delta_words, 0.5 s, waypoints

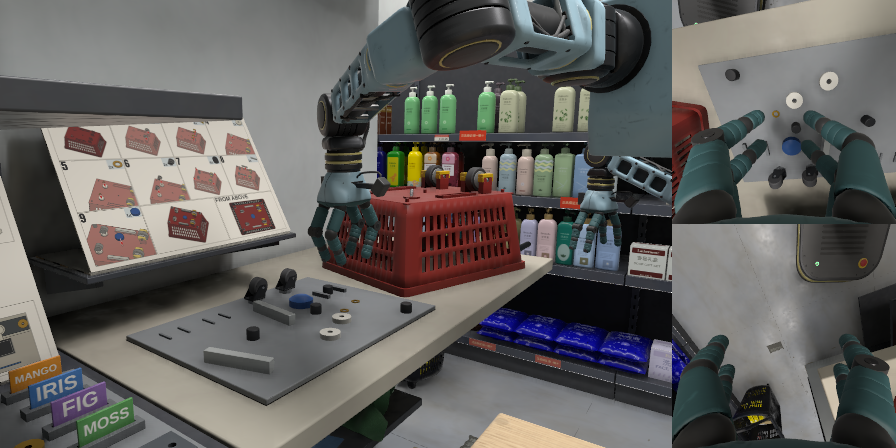R 649 257 1214, 0 100 0, -85 0 -52, 112, tips 19 -66 131, 19 66 131, -19 66 131, -19 -66 131. L 15 182 798, 3 100 2, -73 3 -68, 40, tips 19 28 131, 19 -28 131, -19 -28 131, -19 28 131. Base. Camera 303, 0 17 99, 100 0 0

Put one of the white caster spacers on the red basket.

R right 0 L left 37 down 61 near 71 tipnear 1 ccw 1 tipleft 1t500500500i500500500m500500500r500500500 B500500500
